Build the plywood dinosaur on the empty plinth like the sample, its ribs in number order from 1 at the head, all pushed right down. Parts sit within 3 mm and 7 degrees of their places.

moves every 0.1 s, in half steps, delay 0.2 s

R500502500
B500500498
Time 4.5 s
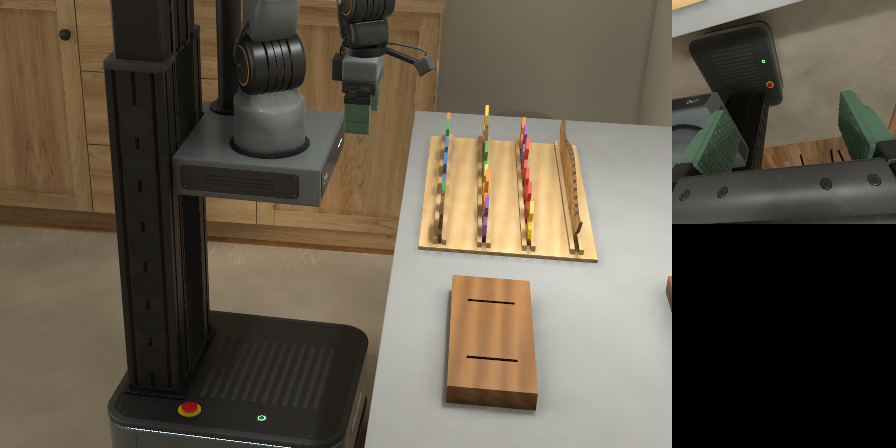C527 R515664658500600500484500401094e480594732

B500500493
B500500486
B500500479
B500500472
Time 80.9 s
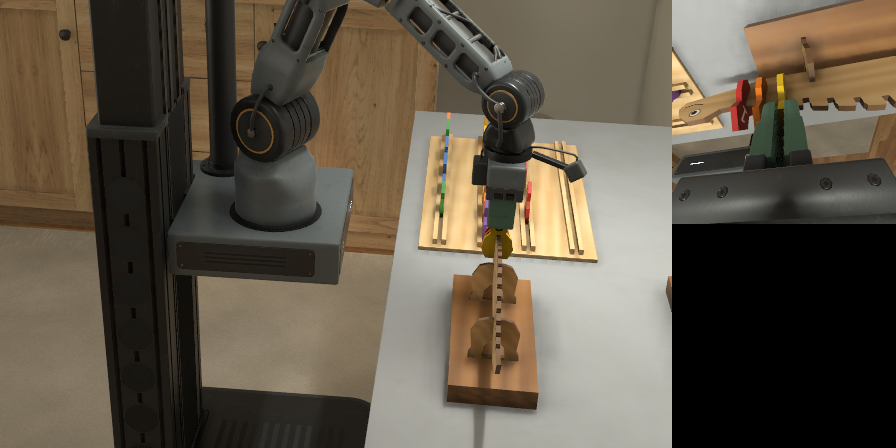C527 R566688614499600500487500401006e504599656

R500504500500500500510
R500504500500500500504
hold
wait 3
R500492500
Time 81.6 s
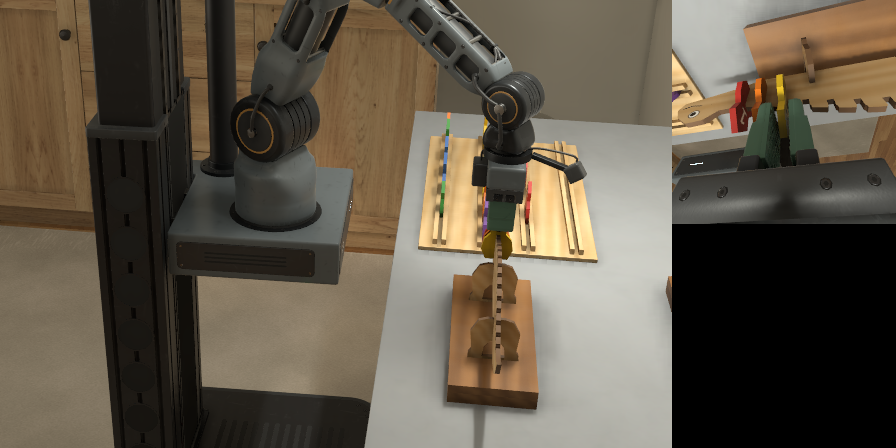C527 R566688614499600500487500401010e505599656

R500476500
R500462510500504500500
R502456526500510500500
R504466549500520500500
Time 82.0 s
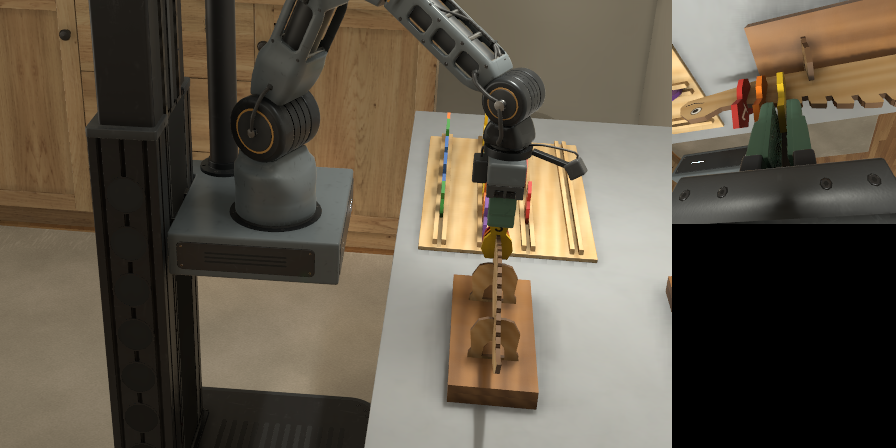C527 R566686614499600500487500401009e504598656

R506492575500530500500
R507512591502536499517
R508518596502538499500
R510518595500538500500
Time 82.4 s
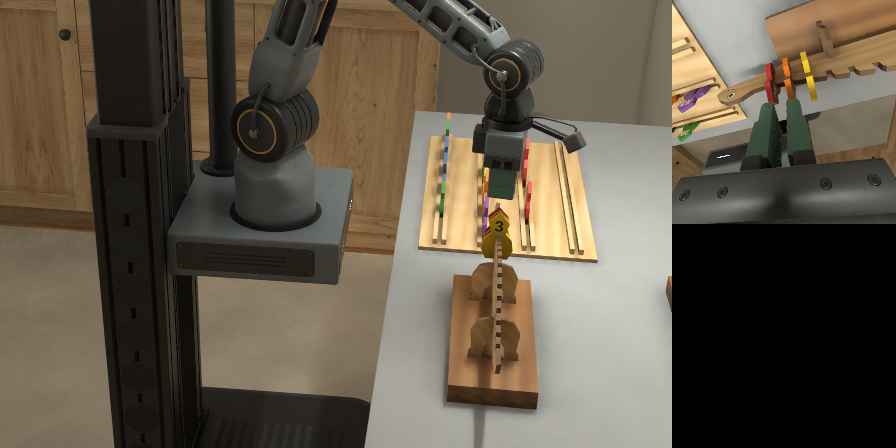C527 R567679624499600500473499404009e499596662

R508518596501538502500
R508518596503538500500
R507518594502538499500
R508518596500538500500
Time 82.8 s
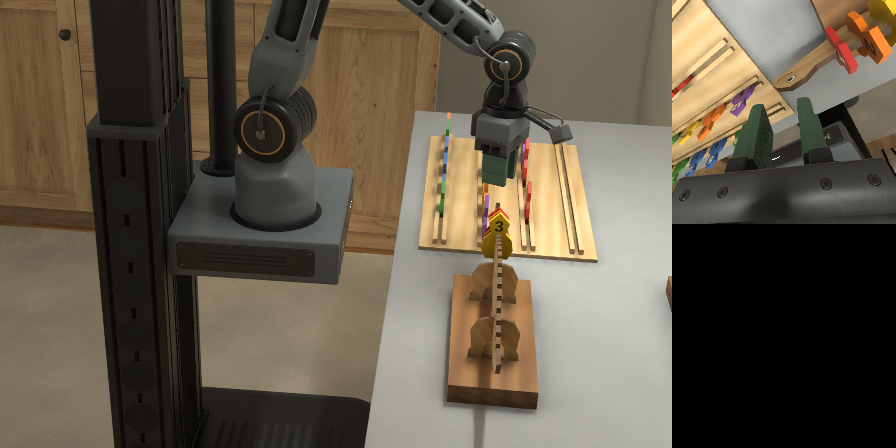C527 R568682645499600500447499415026e497595667

R508518596500538500500
R508518596503538500500
R508518596503538500500
R510518595502538499500
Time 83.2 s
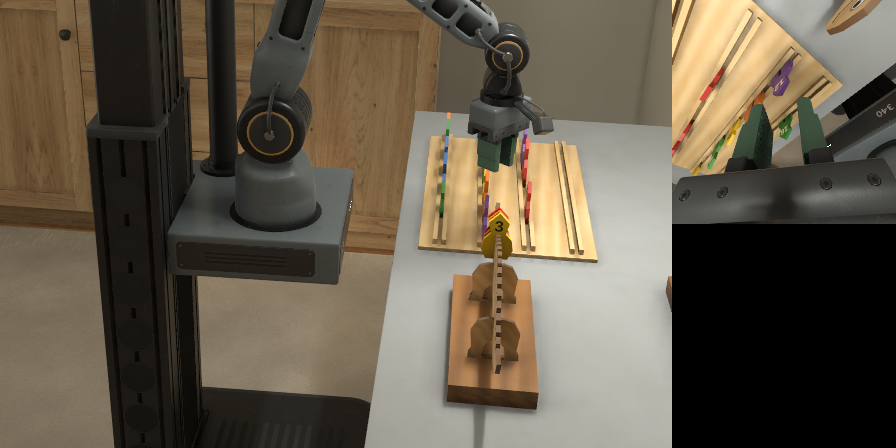C527 R570686665499600499425499434026e497595671

R510516595502540499500
R508516596502540499500
R509518597502538499500
R508518596501538502500
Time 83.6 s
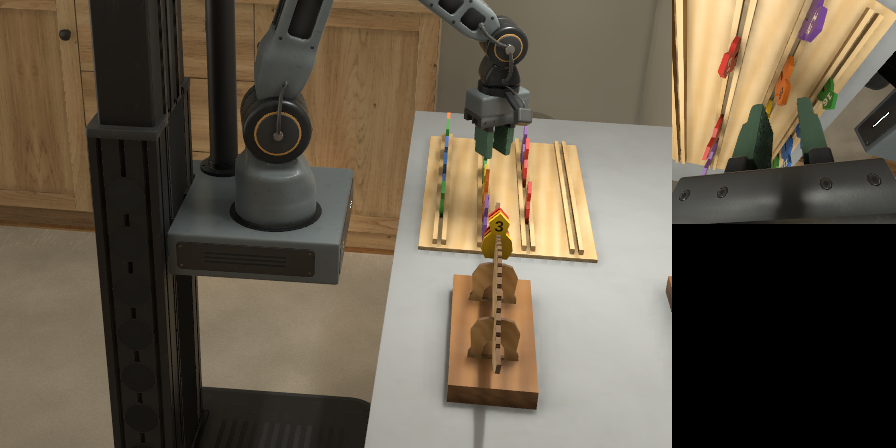C527 R572689686500600500409500458026e501596675

R508518596501538502500
R508518596502538499500
R510518595502538499500
R507516581502532499500
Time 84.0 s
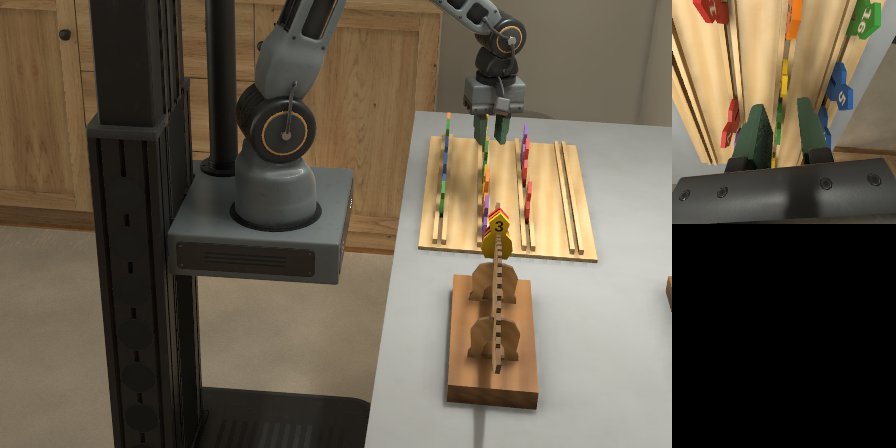C527 R574692709499600500401499489026e508599684

R506512560500524500500
R503508535501514502500
R502504513503506500500
R502502503502502499500
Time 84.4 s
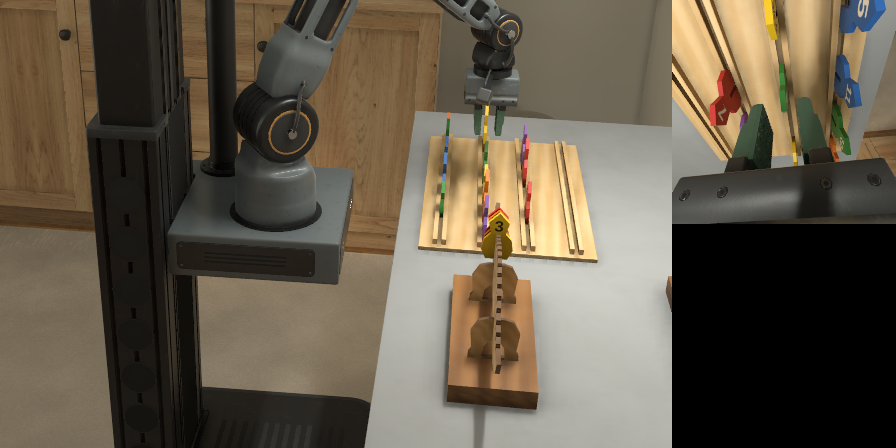C527 R575695723500600500400500509026e512602689

R500502500
hold
R500508500500500500489
R500518497
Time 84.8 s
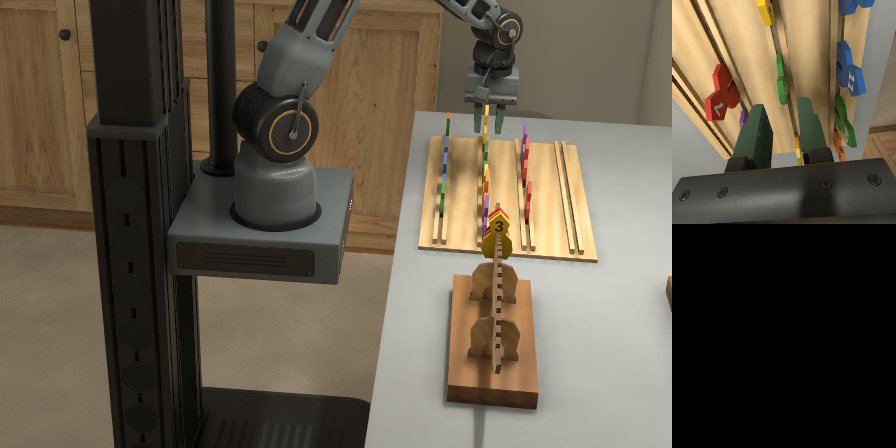C527 R576695725500600501401500512026e512602690

R502530496
R502540496
R502542499
R500536500
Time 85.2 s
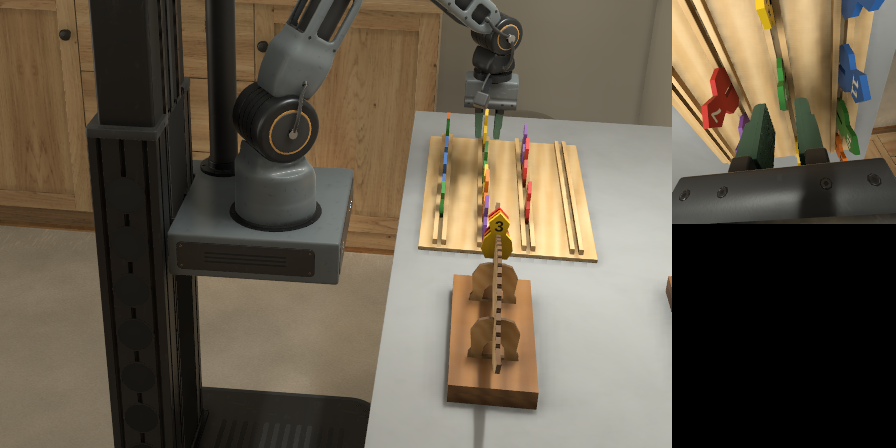C527 R576698725500600501401500512018e514603691

R500524500
R500512500
hold
hold
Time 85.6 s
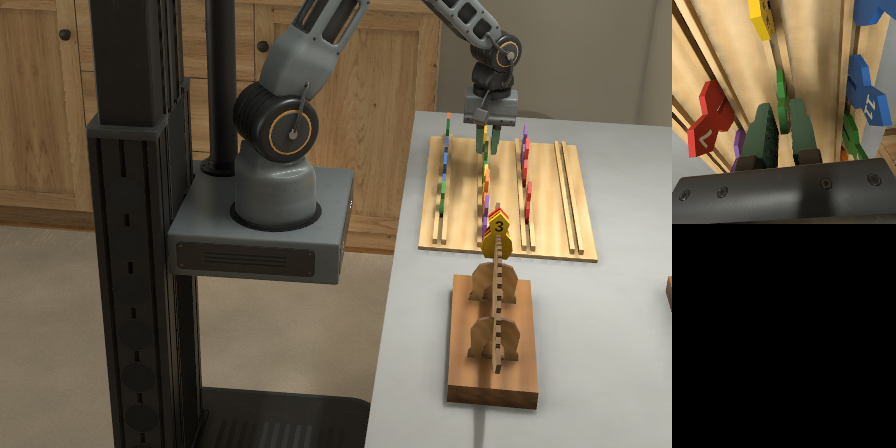C527 R576705725500600501401500512015e517605692

R500502500500498500484
hold
hold
hold
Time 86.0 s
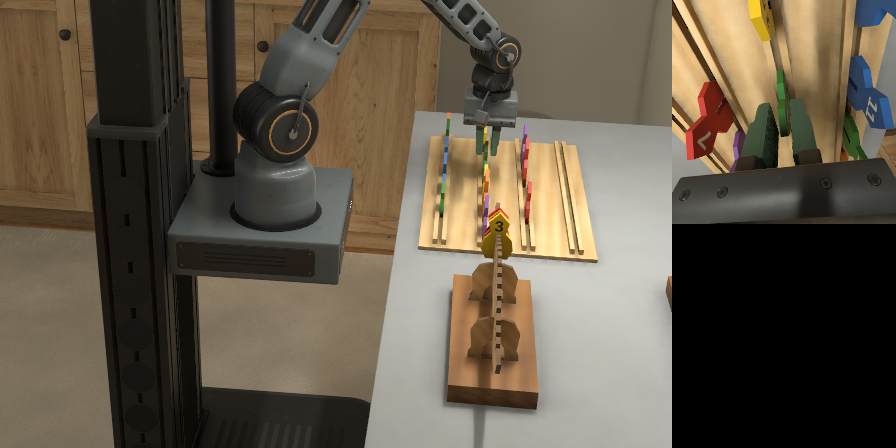C527 R576706725500600501401500511015e517605692

hold
hold
hold
hold
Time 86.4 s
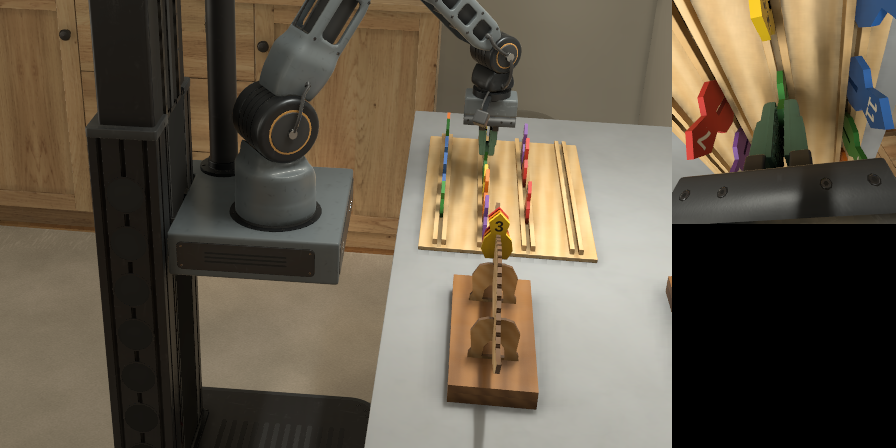C527 R576706725500600501401500511006e517605692

R500492500
R500476500
R500450500
R500422500
R499406498
R498398494
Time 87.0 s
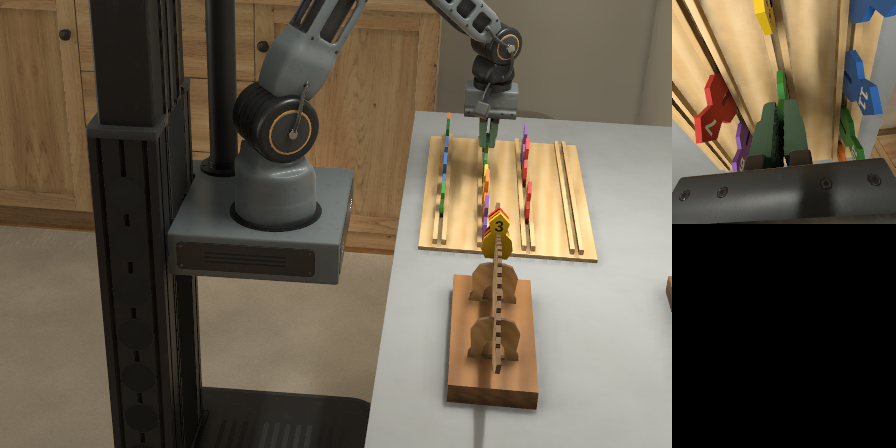C527 R576700725500600501401500511006e514603691

R495414476498494501500
R492444449498480501500
R490470425500470500500
R487484411500466500500
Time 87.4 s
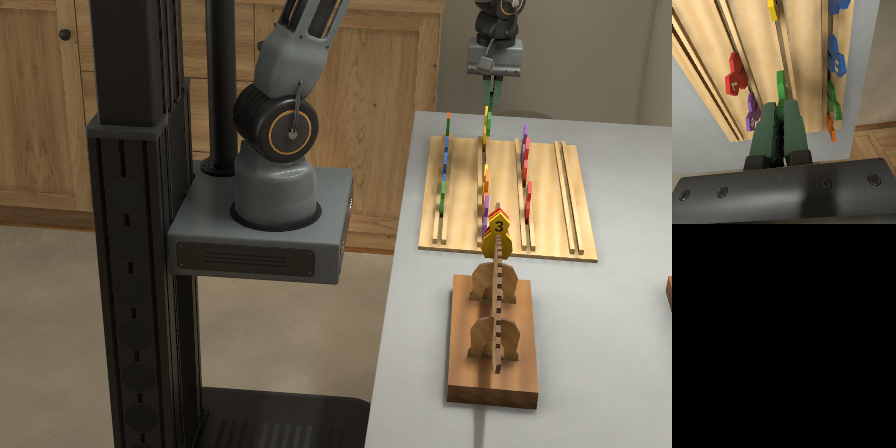C527 R575678721500600500400500507006e504598684

R485490405500464500500
R484492403498462501500
R485492402498462501500
R486490403499462498500
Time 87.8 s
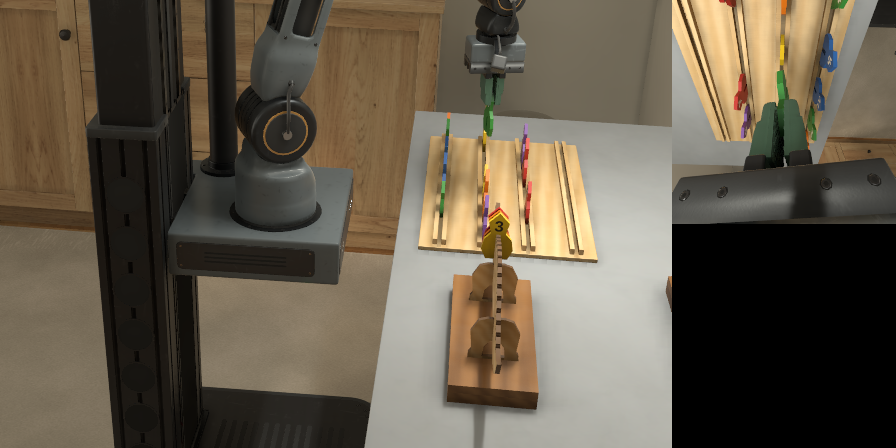C527 R572674702500600501402500481006e496594677

R486490403499462498500
R484490403498462501500
R485492402498462501500
R485492402497462500500
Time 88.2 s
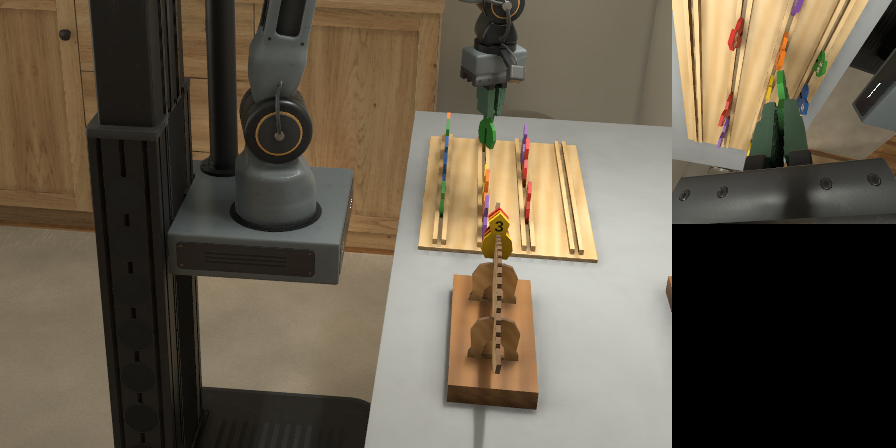C527 R568671681500600501411500454006e489593673

R485490402497462500500
R486490403498464501500
R485490402498464501500
R485492402498462501500
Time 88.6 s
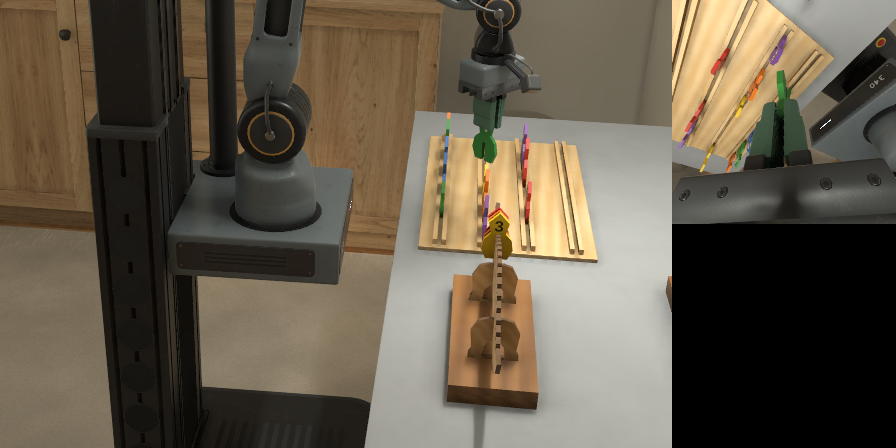C527 R565668661500600500427500431006e485593671

R485492402500462500500
R485492402500464500500
R484490400498464501500
R486490399497464500500
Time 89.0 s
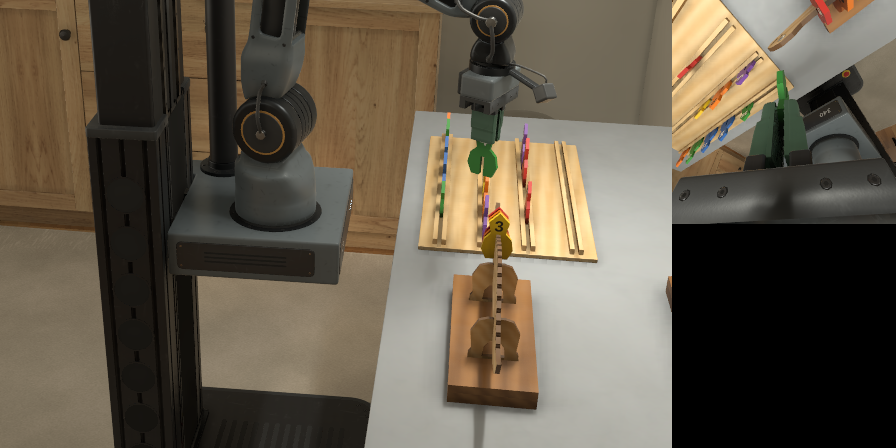C527 R561665640499600501449501414006e487593669

R486494403497466500500
R487500418498468501500
R492506434500472500500
R493510450500478500500
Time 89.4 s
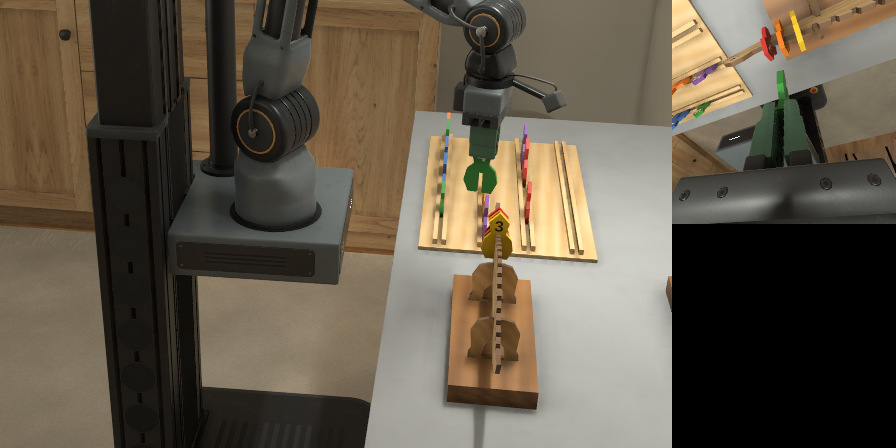C527 R558663621499600500470500405006e490594666

R496510468498486501500
R501506487497494500500
hold
hold
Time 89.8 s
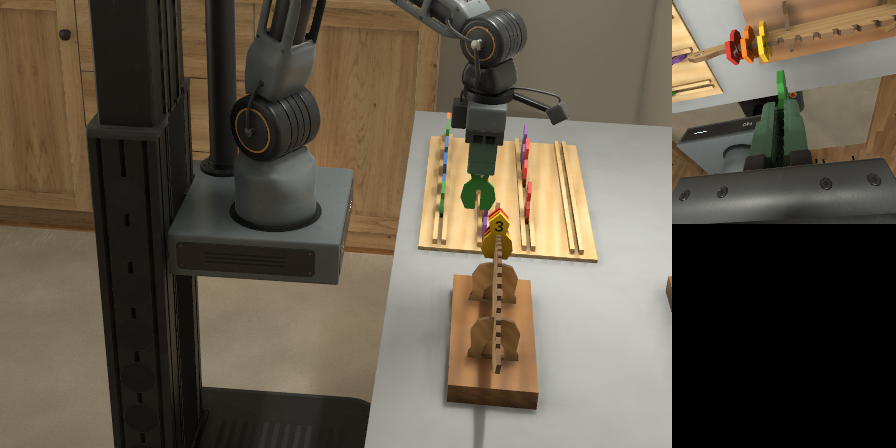C527 R557664610499600500487500401006e493595661

R512508499
R525518497501500502500
R536532496
R539540496
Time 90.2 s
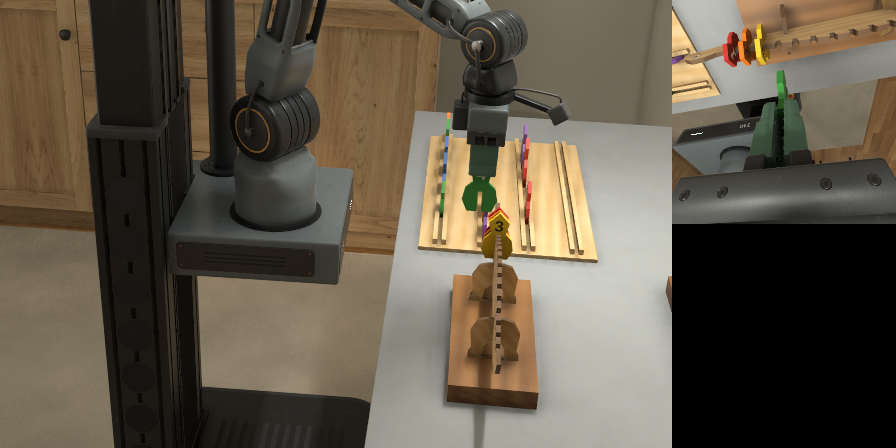C527 R558665610499600500487499401006e495595660

R528542497502500499500
R513542498
R504538499
R500534500
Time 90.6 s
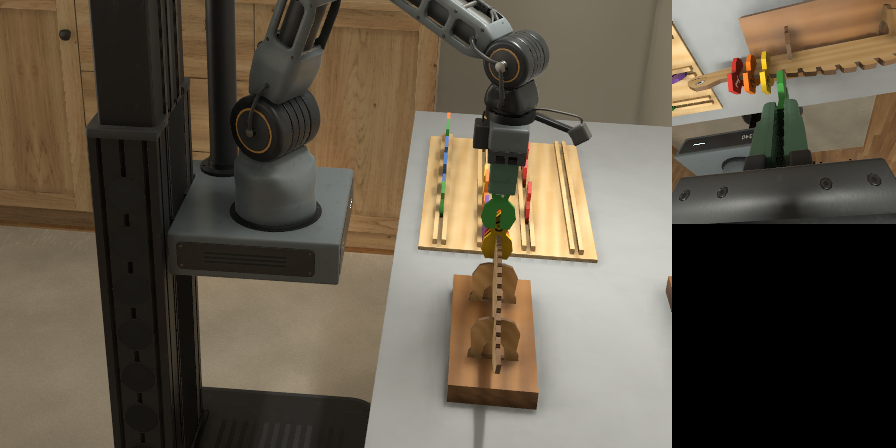C527 R565672609498600501488500401006e501597657

R500530500
R500530500
R500532500
R500530500
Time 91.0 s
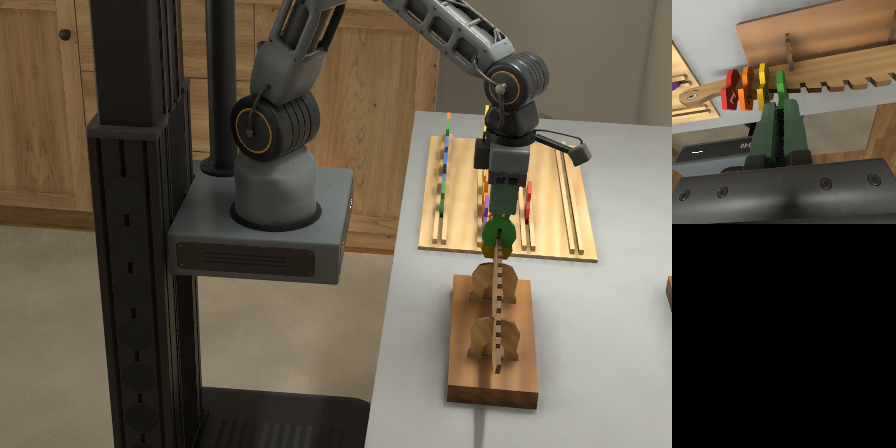C527 R565680609499600501487501401006e503598655

R500524500
R500520500
hold
hold
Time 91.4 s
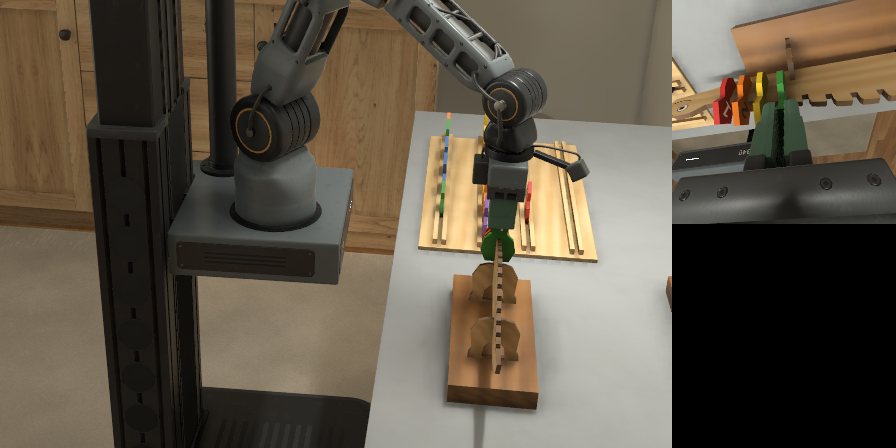C527 R565685609499600501487501401006e505599654

hold
R500506500500500500510
R500506500500500500504
hold
R500504500
hold
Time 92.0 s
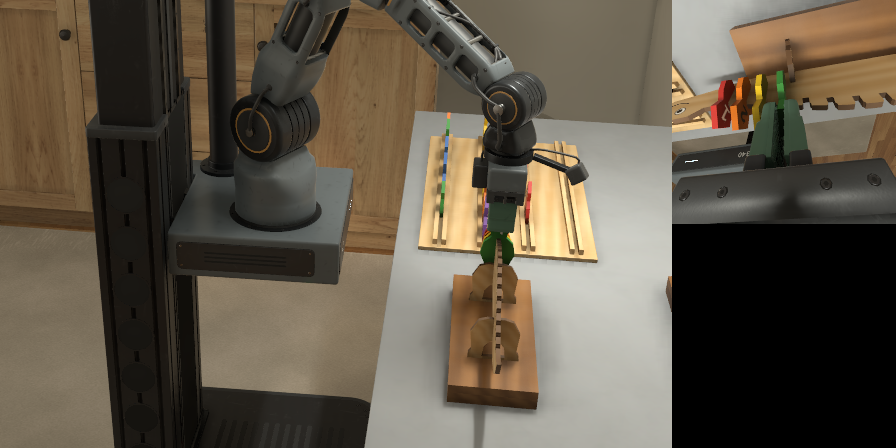C527 R565686609499600501487501401009e505599654

hold
R500498500
R500484500
R500468503
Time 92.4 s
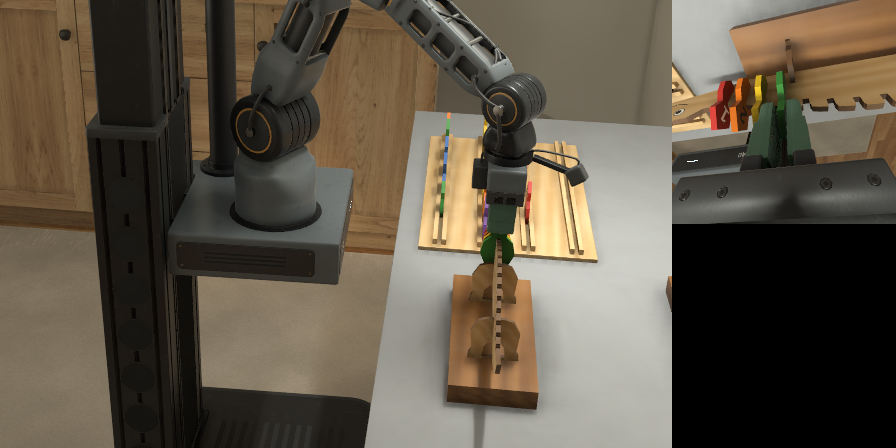C527 R565686609499600501487501401009e505599654

R498458514500506500500
R497456530500514500500
R496476545500524500500
R494500559500532500517
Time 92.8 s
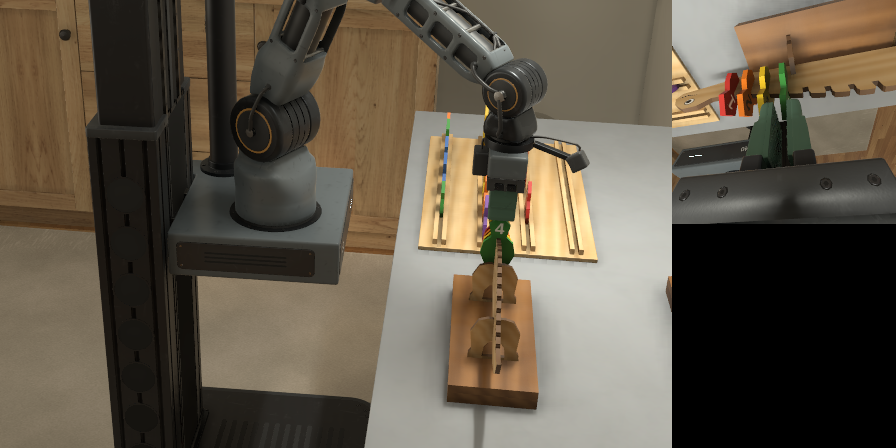C527 R565680610499600501486501401009e503598656

R491516576500536500500
R491518589500536500500
R490520591500538500500
R492520588501538502500
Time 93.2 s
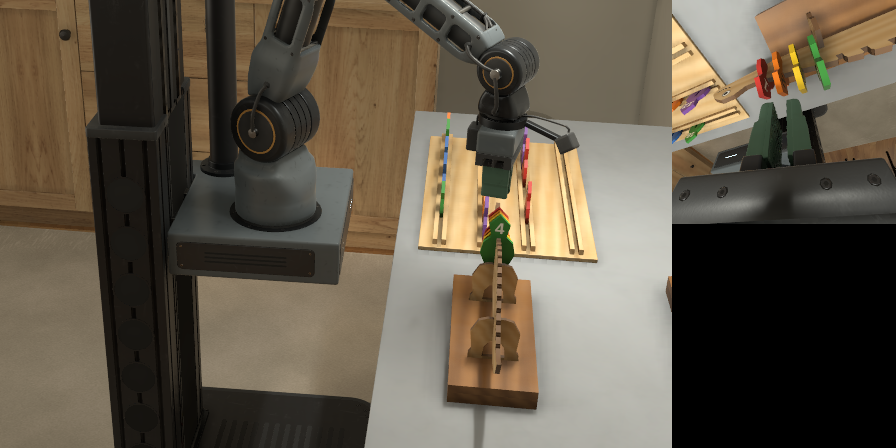C527 R564678623499600500464500407010e497595662

R491520586503538500500
R491520586502538499500
R490520584500538500500
R491520583500538500500
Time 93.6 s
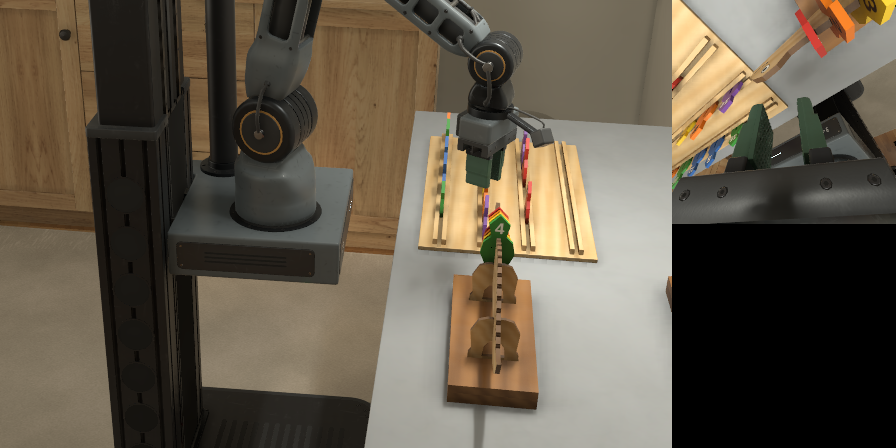C527 R562682642499600500440500420026e492594668

R493520585502540499500
R493518585502538499500
R491518586501538502500
R491520583501538502500
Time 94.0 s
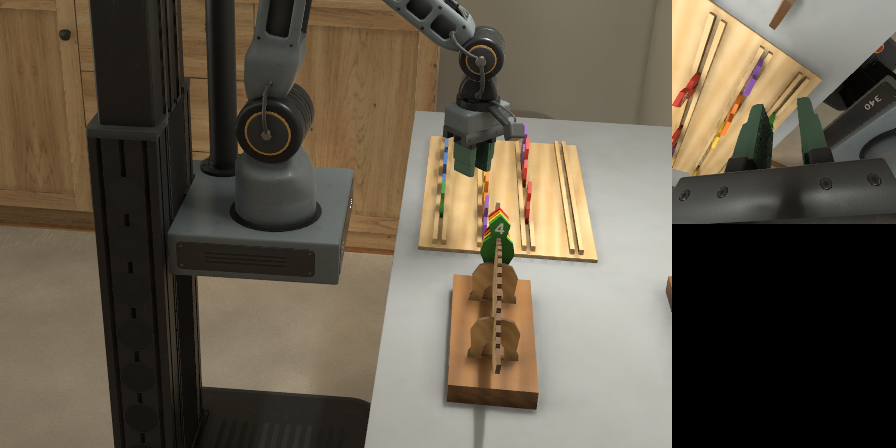C527 R560686660500600500419500441026e488593671

R491520583502540499500
R491520586502540499500
R491520586500538500500
R493520585501538502500
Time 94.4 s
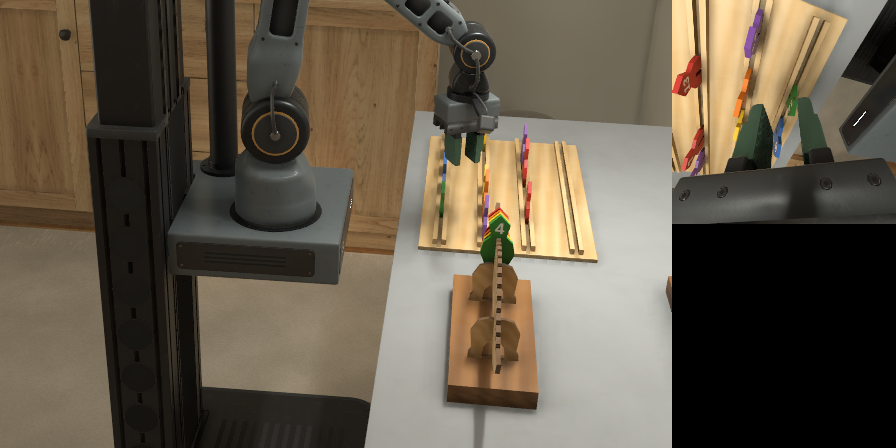C527 R558689678500600500406500467026e488593673

R492520588503538500500
R491520583502538499500
R494516566500530500500
R497512547500520500500
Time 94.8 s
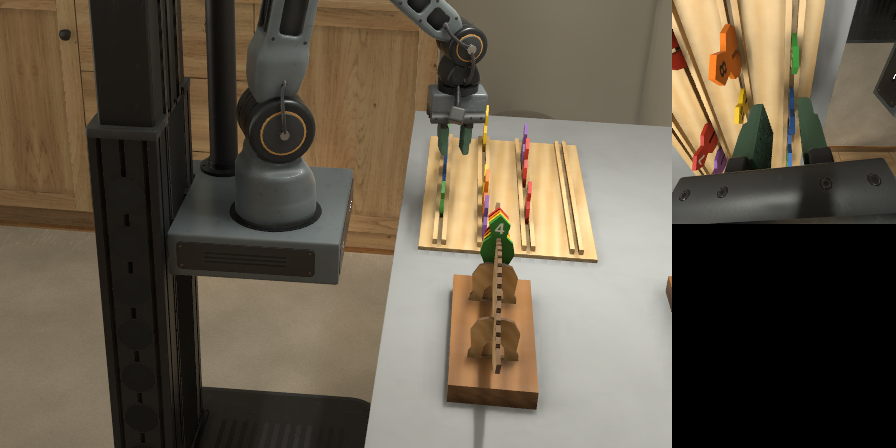C527 R556693697500600500400500495026e491594676

R499506523503512500500
R499504508
R500502500
hold
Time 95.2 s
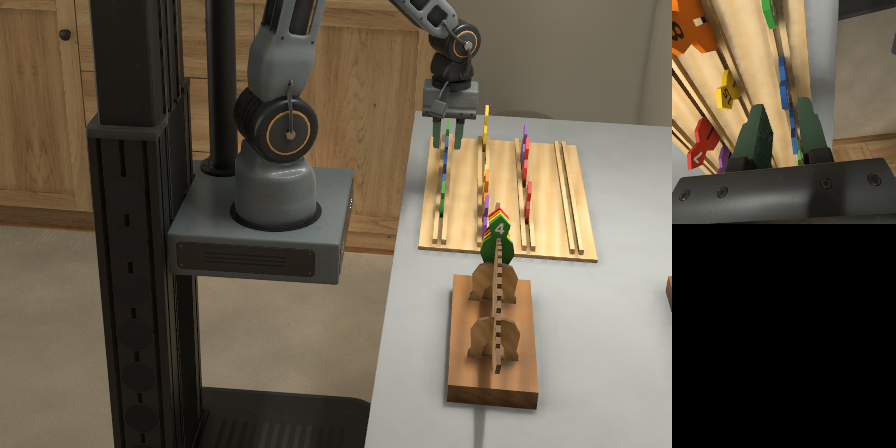C527 R555695707500600500401500512026e494594679

R500504500500498500489
R500512500
R500520500
R502530499
R500538500
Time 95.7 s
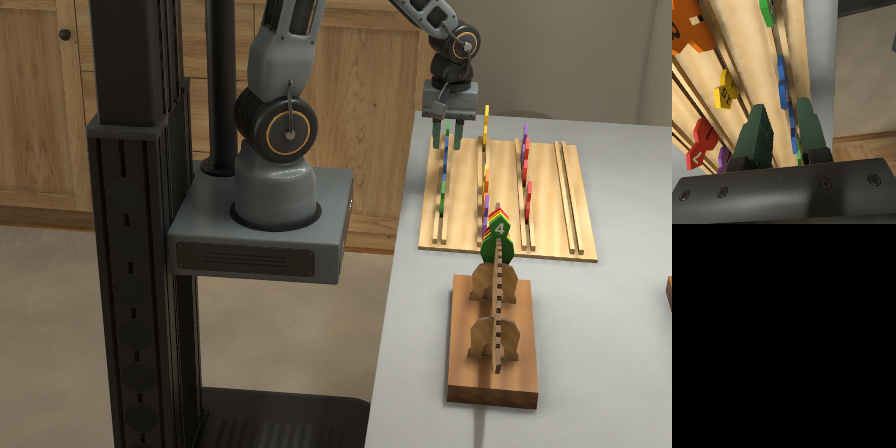C527 R555697707500600501401500512017e496595680

R500536500
R500526500
R500514500
hold
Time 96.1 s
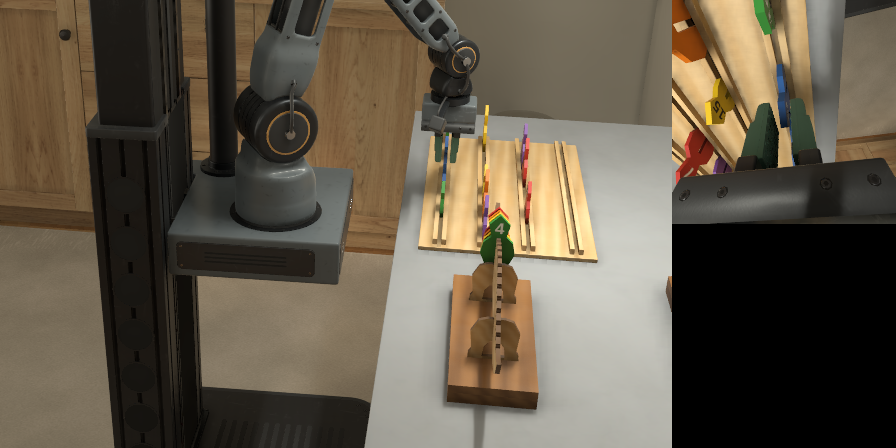C527 R555703707500600501401499512015e499596681

hold
R500502500500500500484
hold
hold
hold
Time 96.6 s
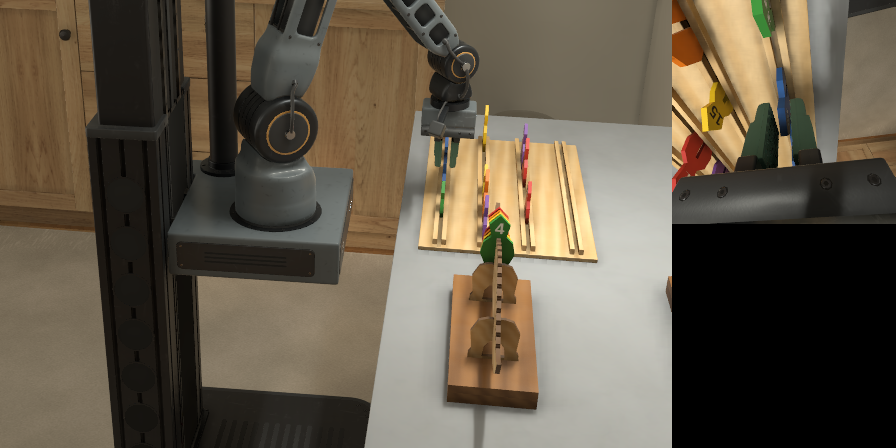C527 R555704707500600501401500512015e500596682

hold
hold
R499500498
R499486498
R500466500
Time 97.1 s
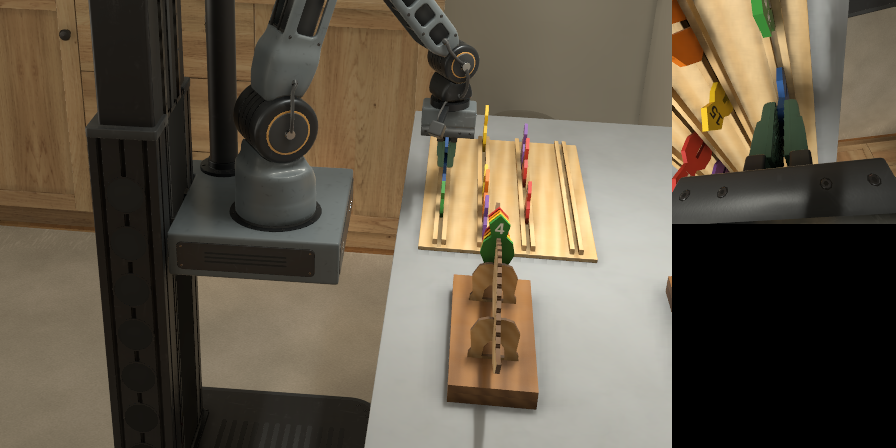C527 R555704708500600501401500512006e500596682

R500436500
R500412500
R500400497
R499404491498498501500
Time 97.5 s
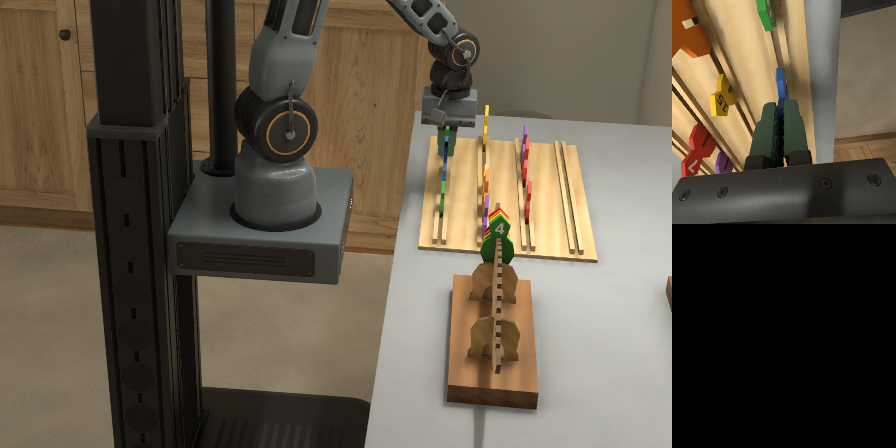C527 R555696707500600501401500512006e495594679

R500428470498488501500
R501456447500476500500
R501474427500468500500
R501484417500464500500
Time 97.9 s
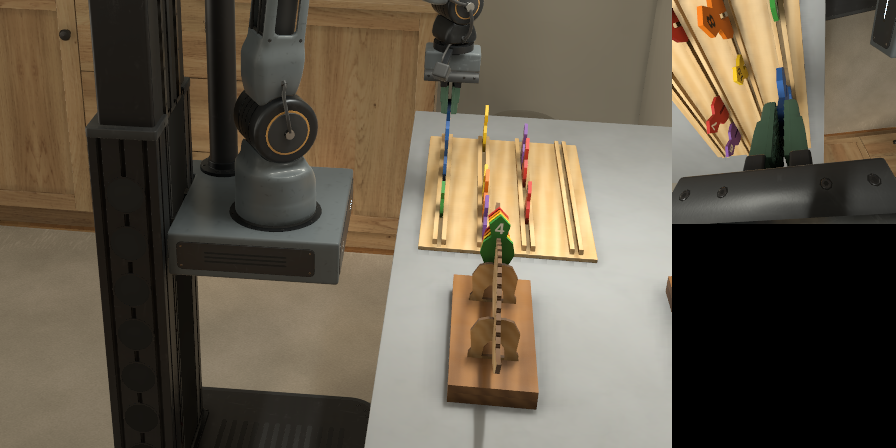C527 R555677705500600500400500508006e484593674

R503488413497464500500
R503490413497462500500
R501490413498462501500
R501488413498462501500
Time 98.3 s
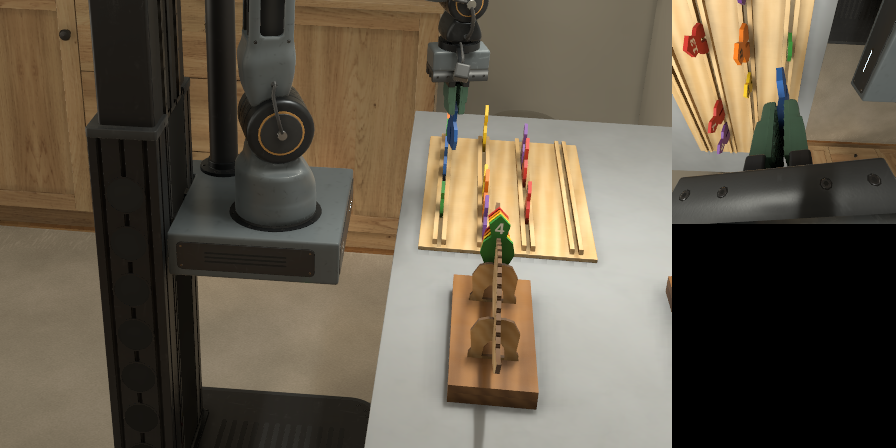C527 R555671685500600500402500479006e476593672

R503488413500462500500
R503490413499462498500
R503490413497462500500
R502488414497464500500
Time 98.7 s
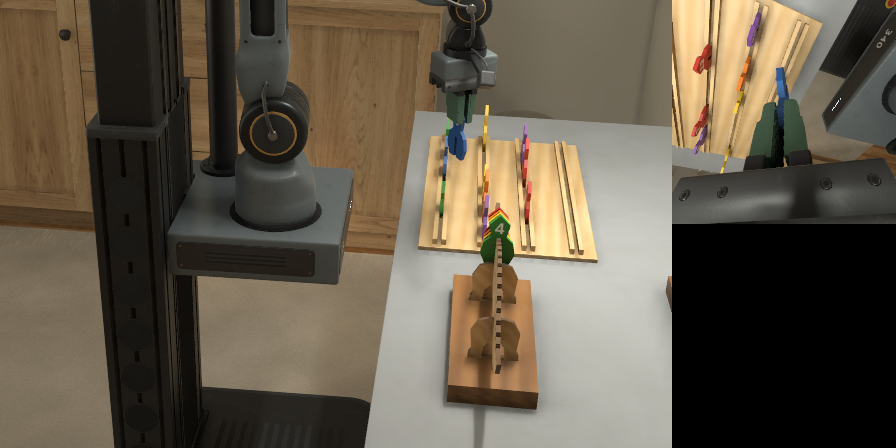C527 R555668669500600501411500455006e475593673

R502488414498464501500
R502488412498462501500
R502490412498462501500
R502490412500462500500
